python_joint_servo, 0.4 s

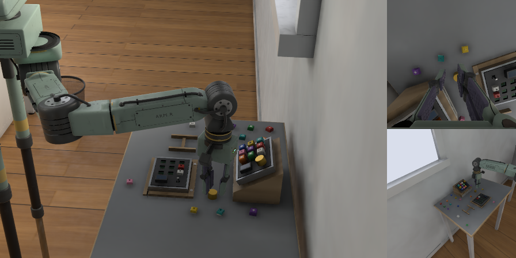R joints 75 98 -84 80 98 -97 -57, 708 -330 865, 0 2 -100, -89 46 1, 26. Torso joints 592. Base. Camera 603 -1417 1694, 4 85 -52, 100 -3 2
arm.servo_j([1.315, 1.708, -1.469, 1.402, 1.709, -1.696, -0.993])
arm.gripper.move(0.026)
torso.move(0.592)
base.move(0.000, 0.000, 0.000)

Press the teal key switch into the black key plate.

arm.servo_j([1.268, 1.690, -1.490, 1.282, 1.663, -1.680, -1.002])
